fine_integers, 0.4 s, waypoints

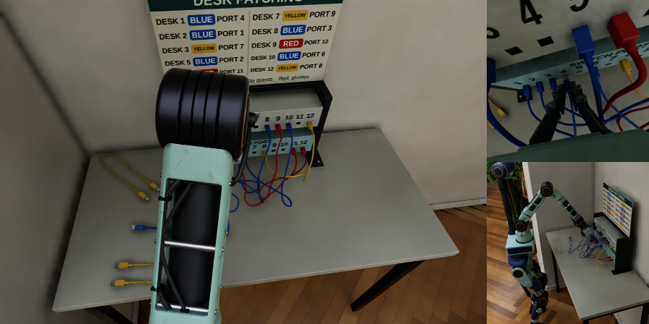R 629 -22 98, 52 8 -85, 15 -99 0, 13. Base. Camera 23 -75 820, 64 -1 -77, 1 -100 2
62913,-2168,9825,-29758,-2308,-8386,1269,0,0,0

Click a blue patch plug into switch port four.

63551,-2111,9824,-29756,-2314,-8400,0,3,1,0
